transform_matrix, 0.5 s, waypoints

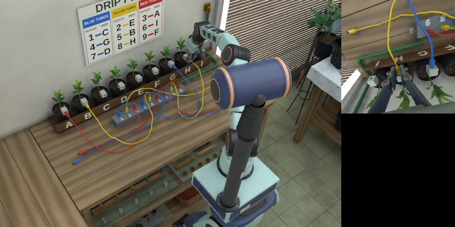R 723 -308 135, 34 -9 -94, 1 100 -9, 13. Base. Camera -536 780 1486, 54 -41 -73, -58 -82 4
matrix: -0.942 0.009 0.337 0.723 -0.022 0.996 -0.086 -0.308 -0.336 -0.088 -0.938 0.135; gripper: 0.013
base: 0.000 0.000 0.000

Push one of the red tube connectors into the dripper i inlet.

matrix: -0.946 0.007 0.325 0.721 -0.022 0.996 -0.087 -0.308 -0.324 -0.089 -0.942 0.136; gripper: 0.028
